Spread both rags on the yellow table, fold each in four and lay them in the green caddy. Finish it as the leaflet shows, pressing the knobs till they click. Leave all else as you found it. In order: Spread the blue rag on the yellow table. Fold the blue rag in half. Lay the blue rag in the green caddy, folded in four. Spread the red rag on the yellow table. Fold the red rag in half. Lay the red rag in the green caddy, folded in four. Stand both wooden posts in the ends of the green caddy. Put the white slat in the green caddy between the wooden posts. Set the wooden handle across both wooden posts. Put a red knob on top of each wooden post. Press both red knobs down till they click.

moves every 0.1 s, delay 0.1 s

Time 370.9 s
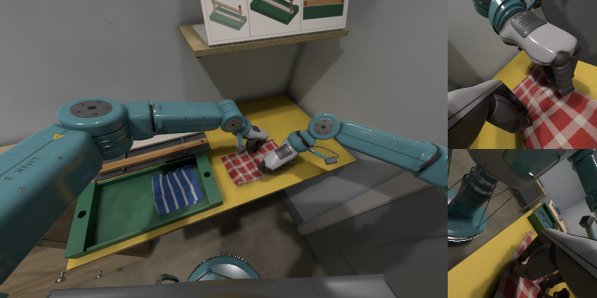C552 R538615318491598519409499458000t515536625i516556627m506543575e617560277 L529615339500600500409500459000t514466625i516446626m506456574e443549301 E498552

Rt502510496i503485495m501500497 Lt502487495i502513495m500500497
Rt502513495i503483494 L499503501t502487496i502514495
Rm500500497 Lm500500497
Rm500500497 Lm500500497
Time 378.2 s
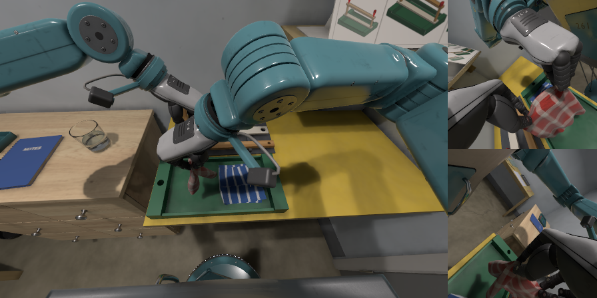C552 R483566292499598521400500497000t514537625i517552626m506545563e578531304 L483566315500600500400500496000t514464624i517449626m506455563e397529287 E498552

hold
hold
hold
hold
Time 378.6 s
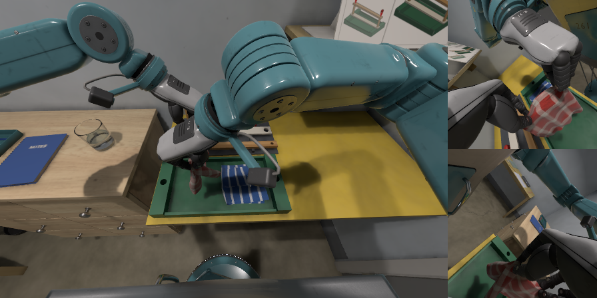C552 R483566292499598521400500497000t514537625i517552626m506545563e576531305 L482566315499600500400499496000t514464624i517449626m506455563e395529286 E498552

hold
hold
hold
hold
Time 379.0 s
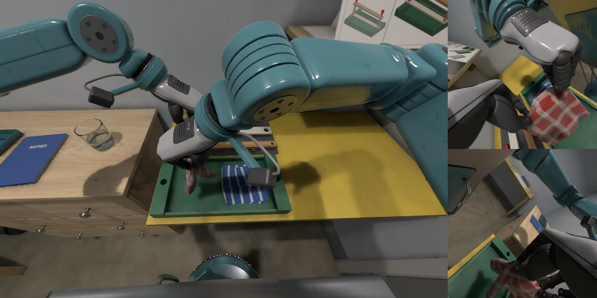C552 R483566292499598521400500497000t514537625i517552626m506545563e576531305 L482566315499600500400499496000t514464624i517449626m506455563e395529286 E498552

hold
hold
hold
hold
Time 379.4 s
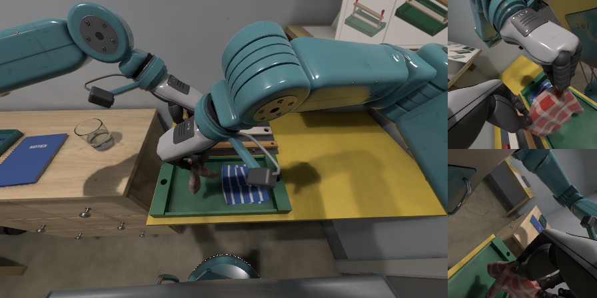C552 R483566292499598521400500497000t514537625i517552626m506545563e576531305 L482566315499600500400499496000t514464624i517449626m506455563e395529286 E498552

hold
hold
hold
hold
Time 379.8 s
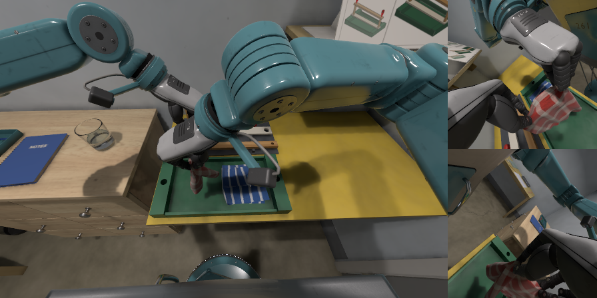C552 R483566292499598521400500497000t514537625i517552626m506545563e576531305 L482566315499600500400499496000t514464624i517449626m506455563e395529286 E498552

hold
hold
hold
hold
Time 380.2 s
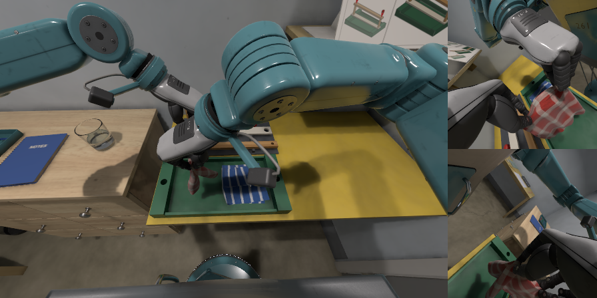C552 R483566292499598521400500497000t514537625i517552626m506545563e576531305 L482566315499600500400499496000t514464624i517449626m506455563e395529286 E498552

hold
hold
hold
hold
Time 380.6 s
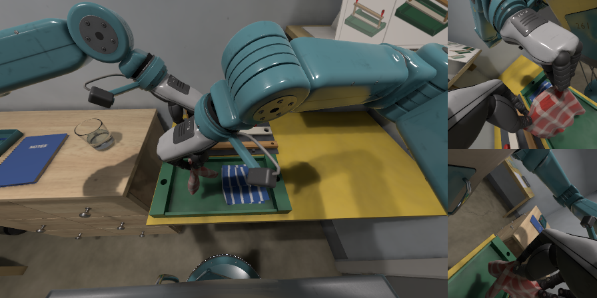C552 R483566292499598521400500497000t514537625i517552626m506545563e576531305 L482566315499600500400499496000t514464624i517449626m506455563e395529286 E498552

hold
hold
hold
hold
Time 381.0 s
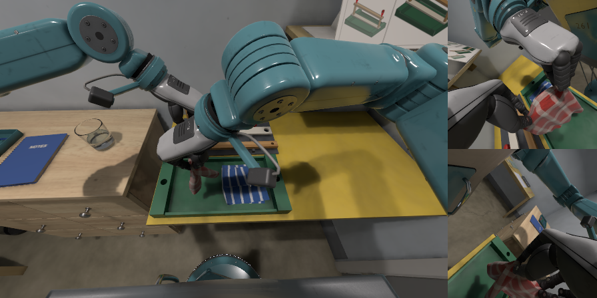C552 R483566292499598521400500497000t514537625i517552626m506545563e576531305 L482566315499600500400499496000t514464624i517449626m506455563e395529286 E498552

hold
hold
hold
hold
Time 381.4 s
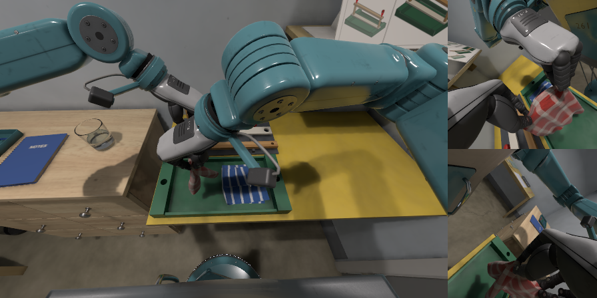C552 R483566292499598521400500497000t514537625i517552626m506545563e576531305 L482566315499600500400499496000t514464624i517449626m506455563e395529286 E498552

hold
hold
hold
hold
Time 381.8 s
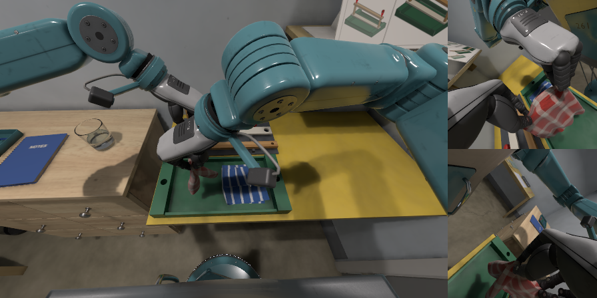C552 R483566292499598521400500497000t514537625i517552626m506545563e576531305 L482566315499600500400499496000t514464624i517449626m506455563e395529286 E498552

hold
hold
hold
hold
